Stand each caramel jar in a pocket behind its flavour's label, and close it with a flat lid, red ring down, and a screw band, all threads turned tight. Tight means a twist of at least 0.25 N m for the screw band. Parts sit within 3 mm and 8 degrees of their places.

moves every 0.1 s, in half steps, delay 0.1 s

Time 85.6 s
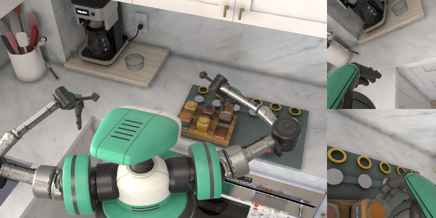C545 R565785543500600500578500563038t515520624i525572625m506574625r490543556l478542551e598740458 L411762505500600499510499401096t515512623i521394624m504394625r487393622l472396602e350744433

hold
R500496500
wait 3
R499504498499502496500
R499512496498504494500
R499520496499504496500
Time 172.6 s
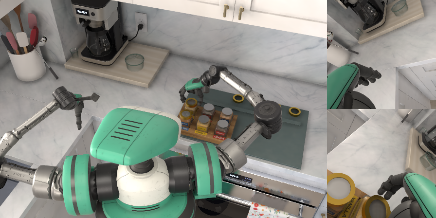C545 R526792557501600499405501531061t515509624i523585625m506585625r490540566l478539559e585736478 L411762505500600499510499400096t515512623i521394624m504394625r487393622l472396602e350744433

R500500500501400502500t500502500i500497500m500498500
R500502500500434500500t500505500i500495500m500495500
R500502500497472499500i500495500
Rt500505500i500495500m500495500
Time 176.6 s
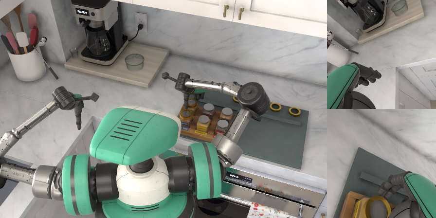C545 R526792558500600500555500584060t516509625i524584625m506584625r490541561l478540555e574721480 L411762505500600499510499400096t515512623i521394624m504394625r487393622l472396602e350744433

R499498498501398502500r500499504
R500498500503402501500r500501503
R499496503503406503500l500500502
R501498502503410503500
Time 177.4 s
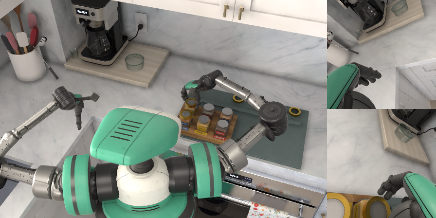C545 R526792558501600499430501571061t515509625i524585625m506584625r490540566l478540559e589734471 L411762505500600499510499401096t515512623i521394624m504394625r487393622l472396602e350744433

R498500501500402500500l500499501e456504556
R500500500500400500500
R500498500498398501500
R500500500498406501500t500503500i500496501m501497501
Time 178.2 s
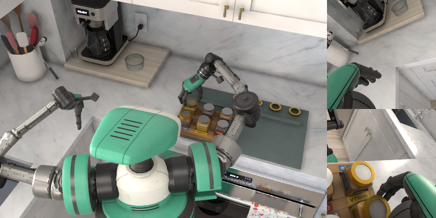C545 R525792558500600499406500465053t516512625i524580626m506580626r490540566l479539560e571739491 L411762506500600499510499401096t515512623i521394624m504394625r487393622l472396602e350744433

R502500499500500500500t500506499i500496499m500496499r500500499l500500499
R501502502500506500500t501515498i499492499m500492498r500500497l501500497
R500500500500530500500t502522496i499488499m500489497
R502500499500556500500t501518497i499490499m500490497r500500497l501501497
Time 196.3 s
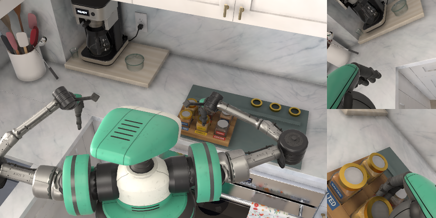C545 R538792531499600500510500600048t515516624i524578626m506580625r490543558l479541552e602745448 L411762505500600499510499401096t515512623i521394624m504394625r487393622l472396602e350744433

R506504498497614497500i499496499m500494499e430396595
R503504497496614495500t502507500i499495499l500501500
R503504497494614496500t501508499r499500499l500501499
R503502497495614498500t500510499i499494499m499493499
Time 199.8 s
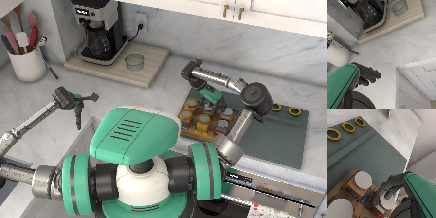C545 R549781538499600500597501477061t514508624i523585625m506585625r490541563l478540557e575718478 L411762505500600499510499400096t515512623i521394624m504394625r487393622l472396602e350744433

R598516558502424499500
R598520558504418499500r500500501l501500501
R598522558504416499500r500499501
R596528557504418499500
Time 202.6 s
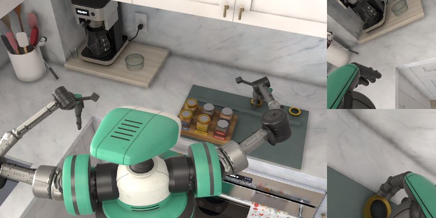C545 R607807574500600500545500589047t515517624i524579625m506579625r490540563l479540557e593740468 L411762505500600499510499401096t515512623i521394624m504394625r487393622l472396602e350744433

R435432478500438500500t501514498i499492499m500493499r500500497l500500498
R432446475500420500500t501511498i499493499m500495499r500500497l500500498
R437460476500410500500t501508499i499494499m500496499l500500498
R442472478501406502500t500507500i499495500r500501497l500501498
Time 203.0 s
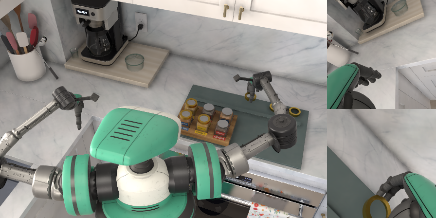C545 R594793569501600500500500600048t515516624i524578625m506579625r490540559l479540554e597740460 L411762505500600499510499401096t515512623i521394624m504394625r487393622l472396602e350744433

R445478481501404502500m500497500r500501498
R450482481501404502500t500509499r500501499l500501499
R450484481498404501500t501510499r500501499l500501499
R450486483498404501500t501509499
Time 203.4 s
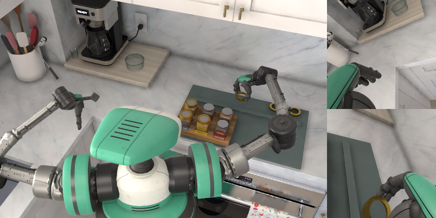C545 R584789565501600500443500582048t515515625i523578626m506579625r490541557l478541552e596740463 L411762505500600499510499401096t515512623i521394624m504394625r487393622l472396602e350744433

R450486483499404503500t501507499r499502499
R450488483499406503500i500496499
R450490481498406501500r500501501l500500501
R447492480500404500500r500500501
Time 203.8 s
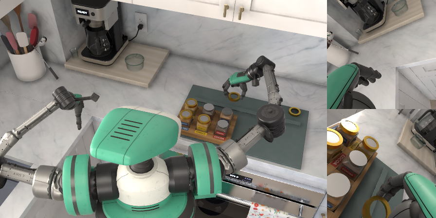C545 R574786561500600500404500528048t515515624i523578626m506579625r490543556l478542551e588739475 L411762505500600499510499401096t515512623i521394624m504394625r487393622l472396602e350744433

R442492480500404500500t500509499i499495500m500496499
R437492478498404501500r500500499l501500499
R430494476497406499500t500510499
R427496473497418499500
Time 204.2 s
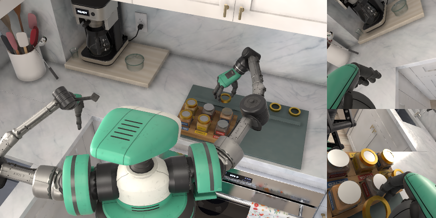C545 R562784556500600501408500461048t515516624i523579626m506579625r490542557l478542552e575738487 L411762505500600499510499401096t515512623i521394624m504394625r487393622l472396602e350744433

R427498473497436499500t501509499
R439502477498460501500
R457508483498480501500
R479506491t501508499
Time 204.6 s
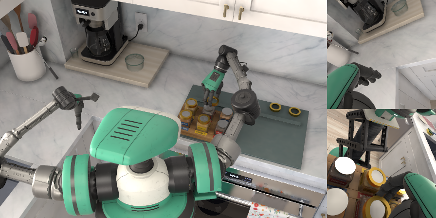C545 R548784551500600500436500423048t515516624i523579626m506579625r490542556l479542551e569736491 L411762505500600499510499401096t515512623i521394624m504394625r487393622l472396602e350744433

R492502497
hold
hold
R500510500
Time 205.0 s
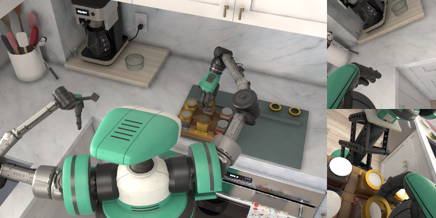C545 R545785550500600500438500421048t515515624i523578626m506579625r490542556l479542551e569736491 L411762505500600499510499401096t515512623i521394624m504394625r487393622l472396602e350744433

R497522499501500497500
R497526499
R500522500
R500516500
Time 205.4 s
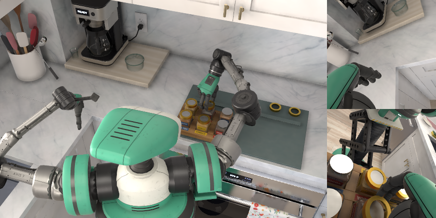C545 R545788550501600500438501421048t515515624i523578626m506579625r490542556l479542551e570737491 L411762505500600499510499401096t515512623i521394624m504394625r487393622l472396602e350744433

R500510500500504500500
R500504500500528500500
R500502500500556500500
R499502498500582500500
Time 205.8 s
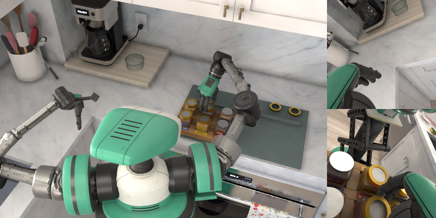C545 R545791550502600500432501426048t515515624i523578626m506579625r490542556l479542551e571738490 L411762505500600499510499401096t515512623i521394624m504394625r487393622l472396602e350744433

R501502497501600502500
R499502498501608502500
R499502498501610502500
R497502499501612502500
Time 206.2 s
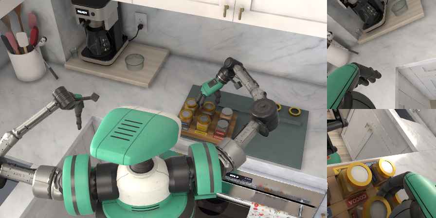C545 R545791550502600499401502484048t515515624i523578626m506578625r490542556l479542551e586737477 L411762505500600499510499400096t515512623i521394624m504394625r487393622l472396602e350744433

R497502499501610502500
R495502498501602502500
R495502498501596502500
R493502499501592502500
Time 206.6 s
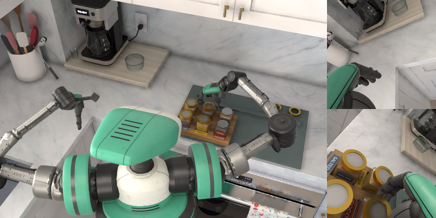C545 R545791550501600498419501558048t513515624i523577626m506578625r490542556l479542551e597739461 L411762505500600499510499401096t515512623i521394624m504394625r487393622l472396602e350744433

R495502498498590501500
R495502498498590501500
R497502497497594499500
R497504499497596497500t505509499i500497499
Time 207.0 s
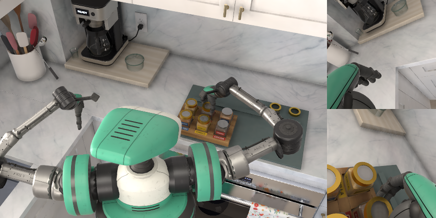C545 R545791550498600499472501596048t512515624i523577626m506579625r490542556l479542551e599739455 L411762505500600499510499401096t515512623i521394624m504394625r487393622l472396602e350744433

R499504498497602497500
R501506497497608497500
R501506497497612497500t504509499i499494499m501493499
R502504499495612498500t503510499i499492500m500492499
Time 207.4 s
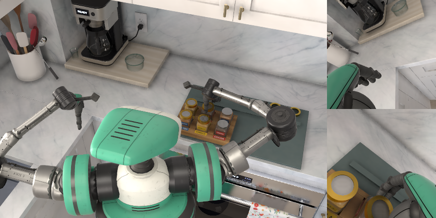C545 R545791550497600500543501590048t515517624i524579625m506581625r490542556l479542551e592728463 L411762505500600499510499401096t515512623i521394624m504394625r487393622l472396602e350744433

R502504499494612496500t502510499m500491499
R501502497494612496500
R499502498495612498500m500493499r500501499
R499504498497608499500t500509499i499493499
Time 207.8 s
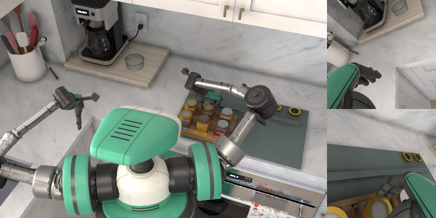C545 R545791550498600502595501532047t517517624i524579626m506580625r490542556l479542551e575719478 L411762505500600499510499401096t515512623i521394624m504394625r487393622l472396602e350744433

R499502498497572499500t499508499i499494499m500495499
R499502498497530499500t499507499
hold
hold
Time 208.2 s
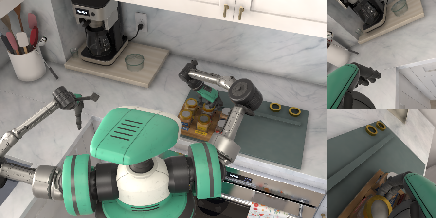C545 R545792550499600502598501480048t516516624i524578625m506580625r490543556l479542551e566720486 L411762505500600499510499401096t515512623i521394624m504394625r487393622l472396602e350744433

R497500497497496499500t499507500i499496500m500496500
R497500497497494499500t500503500i500498500m500499500
Rt500499500i500501500m500501500
R499500498498498501500t500498500i500501500
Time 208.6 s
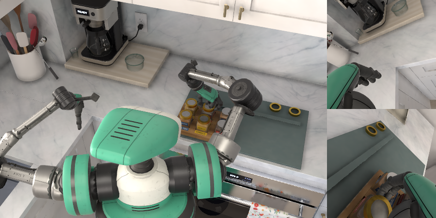C545 R544791550500600502598501482048t517516625i524579625m506580625r490543556l479542551e566719486 L411762505500600499510499401096t515512623i521394624m504394625r487393622l472396602e350744433

R504498499497498499500t499498500i500501500m500501500
R506496500497494499500t500497500i500502500m500502500
R504496499497478499500t500494500i500504500m500505500r500499501l500500501e516502491
R502498499500458500500t499495500m500503500r500498504l501498503
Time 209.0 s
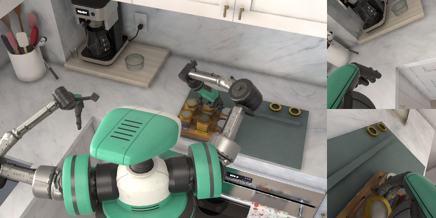C545 R545791550500600501599500484053t516513625i524581625m506582625r490543556l479542551e566719486 L411762505500600499510499401096t515512623i521394624m504394625r487393622l472396602e350744433

R502500499501428502500i499502500r500499503l501498505
R500500500501402502500t499499500r500499506l500499503
R497498499503390501500l500499502
R496498500503388501500l500500502
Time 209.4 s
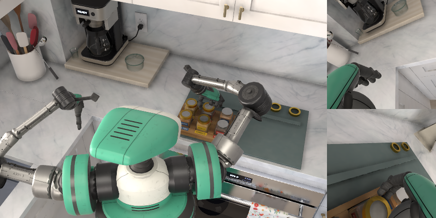C545 R546791550499600500595501532061t516509625i524584625m506585625r490541560l479540555e575719479 L411762505500600499510499400096t515512623i521394624m504394625r487393622l472396602e350744433

R497498499503388501500r500500502
R497498499503390501500r500500502l500500502
R497498499503390501500l500500502e564570429
R498498501503394501500r500500502
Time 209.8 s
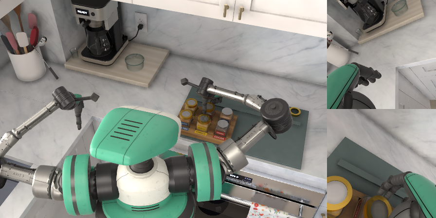C545 R545791550500600499543501590061t516509625i524584625m506585625r490541564l479540557e591726464 L411762505500600499510499400096t515512623i521394624m504394625r487393622l472396602e350744433

R501498502505400502500r500499501l500500501
R501496504505408502500
R503498501503412501500
R503500501500412500500l501500501
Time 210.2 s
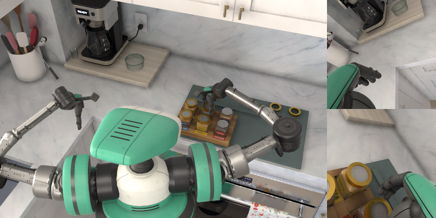C545 R545791550500600500472500596061t516509625i524584625m506585625r490540566l478539559e599737455 L411761505500600499510499401096t515512623i521394624m504394625r487393622l472396602e350744433

R503500503501412502500
R503500503501408502500
R503500503501402502500
R503500501500396500500e461492574
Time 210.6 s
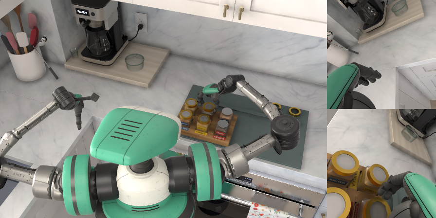C545 R545791550501600500419501559061t516509625i524584625m506585625r490540566l479539560e597737460 L411762505500600499510499401096t515512623i521394624m504394625r487393622l472396602e350744433

R500500500500392500500
R500500500498390501500
R500498500498388501500
R500498500500388500500
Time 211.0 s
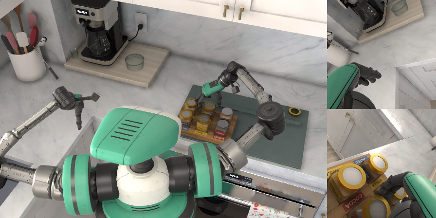C545 R545791550500600501401501486061t516509625i524584625m506585625r490540566l479539560e586736476 L411762505500600499510499401096t515512623i521394624m504394625r487393622l472396602e350744433

R500500500500388500500t499501500i500499500m500499500
R499500498497420499500t499505500i500495500m500495500
R497500499497464497500t500505500
Rt500505500i500495500m500495500
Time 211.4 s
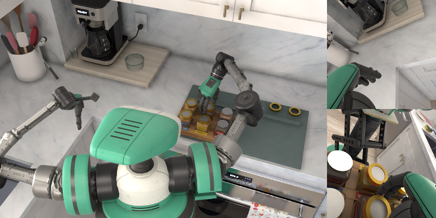C545 R545791550499600501435500424058t515510625i524583625m506583625r490540566l479539560e571737490 L411762505500600499510499401096t515512623i521394624m504394625r487393622l472396602e350744433

Rt500504500m500496500
R502502499500500500500t500503500m500498500
Rt501512498i500494499m500494498r500501498l500500498
R500500500500520500500t502521496i499489498m500490497r500500497
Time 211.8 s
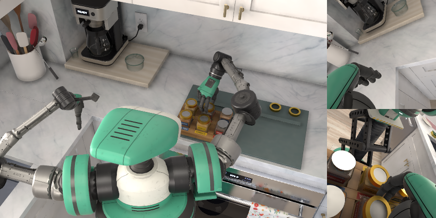C545 R545791550500600500438500421050t515514625i523579625m506579625r490540566l479539560e570737491 L411762505500600499510499401096t515512623i521394624m504394625r487393622l472396602e350744433

R500500500500546500500l500500497
R502500499500576500500t501519497i499489499m500490498r500500497
R502500499500598500500t501515498i499491499m500492499r500500497l501500498
R500500500500610500500t501513498i499492499m500493499r500500497l501501498
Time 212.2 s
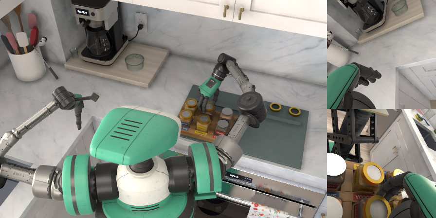C545 R545792550500600500418500443047t515516624i524578625m507578625r491540563l479540557e576736486 L411762505500600499510499400096t515512623i521394624m504394625r487393622l472396602e350744433

R500500500501612502500t502511499i499493500m499494500r500500497l500501498
R500500500501612502500t502509499i499495499m499495499l500500498
R498500501501612502500t501507499m500496499r499501497l500500498
R496500500501606502500t501506499i500496499l500500498
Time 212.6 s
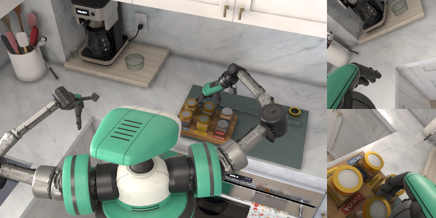C545 R545792550501600500402501519048t515515624i524578625m506578625r491540559l479540554e591736469 L411762505500600499510499401096t515512623i521394624m504394625r487393622l472396602e350744433

R496500500501596502500t501507499i500496500
R496500500501590502500t502510499r500502499l500501499
R496500500500586500500t503512499i499496500
R495500498500586500500m500496500l500501499
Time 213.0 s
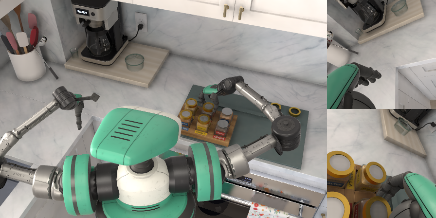C545 R545792550500600500439500579048t514514624i524577625m506577625r490541557l478541552e598737457 L411762505500600499510499401096t515512623i521394624m504394625r487393622l472396602e350744433

R495502498498588501500r500501499
R497502499497594499500t504510499
R499504498497600497500
R499506498497606497500e446436560
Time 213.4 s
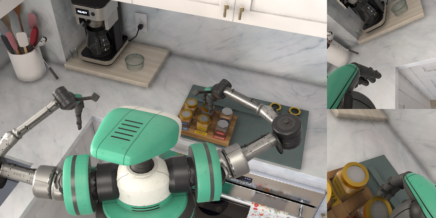C545 R545792550499600500499500600048t513515624i523578625m506578625r490543556l478542551e596732457 L411761505500600499510499401096t515512623i521394624m504394625r487393622l472396602e350744433

R502506499497610497500t504508500
R502506499495614498500
R502504499495614498500
R502504499497614497500e420490581
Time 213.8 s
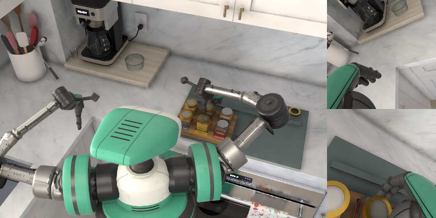C545 R546792550499600501569500572048t515515624i523578625m506578625r490543556l478542551e584719469 L411762505500600499510499401096t515512623i521394624m504394625r487393622l472396602e350744433

R500502500497608497500t503514498i499492499m499493498r500500501l501500501e441520573
R500504500497596497500t503525495i499488498m499489497
R502504499496580500500t504531493i499485498m499486496
R501502497496562500500t505530493m500486496
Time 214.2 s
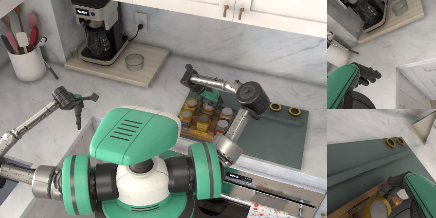C545 R545792550500600501600500505047t514515624i524577625m506577625r490543557l479542552e570720483 L411762505500600499510499401096t515512623i521394624m504394625r487393622l472396602e350744433

R501502497497548499500r499500499l500500499
R500502496497536499500t512527494i497488498
R499502496498526501500t514524495i497490498m499488497
R501502497498514501500t516521496i497491498m499490497
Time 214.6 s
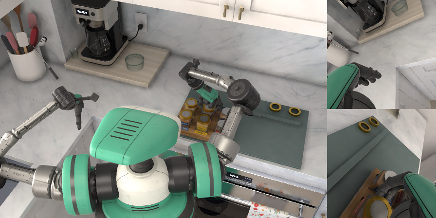C545 R545792550500600501595500470045t508516624i525576625m507577625r490543556l478542551e564721488 L411762505500600499510499401096t515512623i521394624m504394625r487393622l472396602e350744433

Rt514519497m499491498
Rt512518497i497492499
hold
Rt508514498i498494499m500494499
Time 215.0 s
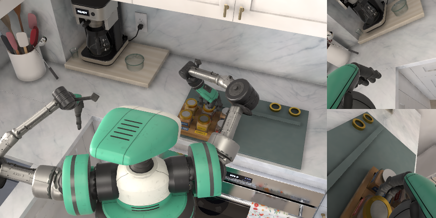C545 R545792550500600501594500465046t513515624i525576625m506577625r489543556l478542551e564722488 L411762505500600499510499401096t515512623i521394624m504394625r487393622l472396602e350744433

R500500500500498500500t502505500i499497500m500498500
R501498502500492500500t499500500i501500500m500501500
Rt499499500i501500500m500502500
Rt499499500i501501500m500502500
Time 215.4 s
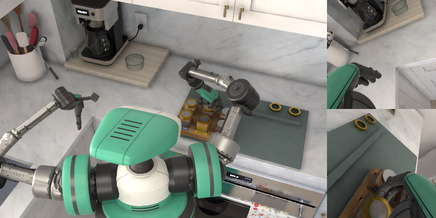C545 R545792549500600500595500469049t513513624i525578626m506577625r489543556l478542551e564721488 L411762505500600499510499400096t515512623i521394624m504394625r487393622l472396602e350744433

Rt500498500i500502500m500503500
Rt501495500i500505500m500506500r500499501l500499501
Rt502495500i499506500r500499504l500500503
Rt502497500l500499504
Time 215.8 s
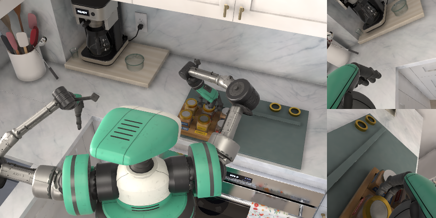C545 R545792550500600500595500468057t513510624i526582626m506582625r490542557l478541552e564721488 L411762505500600499510499401096t515512623i521394624m504394625r487393622l472396602e350744433

Ri499502500r500499507l501497504
Rm500501500l501498504
R500494500t501501500i499500500r500499505l501499504
R504470499500498500500r500500502e508496493
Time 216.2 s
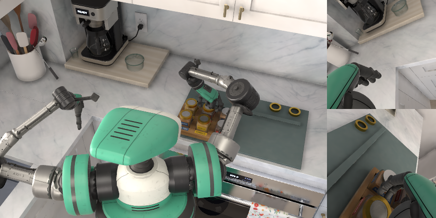C545 R545792550500600500595500468061t515508624i524585626m506584625r490541564l478539557e564721488 L411762505500600499510499401096t515512623i521394624m504394625r487393622l472396602e350744433

R513446501500496500500r500500501
R546446508500488500500r500500501
R581460515500476500500
R605488516500464500500
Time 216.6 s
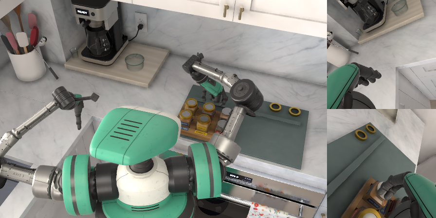C545 R551783551500600500597500474061t515509624i524585625m506585625r490540566l479539559e567719485 L411762505500600499510499400096t515512623i521394624m504394625r487393622l472396602e350744433

R614508517500452500500
R615522519502442499500
R613526518502436499500
R610528517502432499500
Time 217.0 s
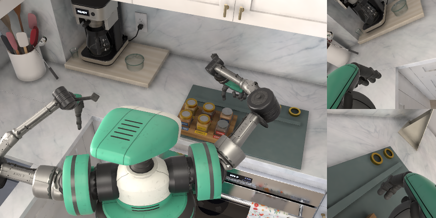C545 R575784555500600500600501510061t515509624i524585625m506585625r490540566l479539559e580722476 L411762505500600499510499400096t515512623i521394624m504394625r487393622l472396602e350744433

R611530518502430499500
R611532518504432499500
R611534518504434499500
R611534518504442499500
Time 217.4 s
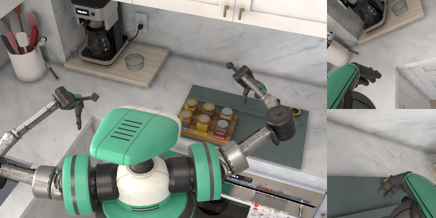C545 R598790559500600499583501555061t515509624i524585625m506585625r490540566l479539559e593731463 L411762505500600499510499401096t515512623i521394624m504394625r487393622l472396602e350744433

R611536518502452499500
R601534516502464499500
R589530514504476499500
R567526512504488499500
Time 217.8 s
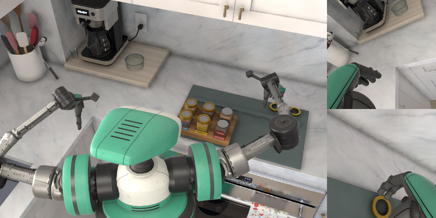C545 R620798563500600499561501579061t515509624i524585625m506585625r490540566l479539559e597738459 L411762505500600499510499401096t515512623i521394624m504394625r487393622l472396602e350744433

R546522508
R525512503502498499500
hold
hold
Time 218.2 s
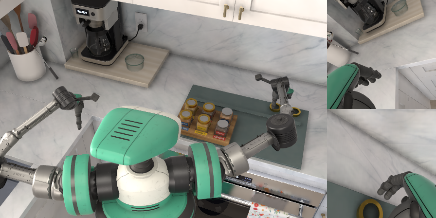C545 R628801565500600500558500581061t515509624i524585625m506585625r490540566l479539559e596740462 L411762505500600499510499401096t515512623i521394624m504394625r487393622l472396602e350744433

hold
R503518503
R504536505t500502500i500498500m500498500
R503538503t500505500r500500499
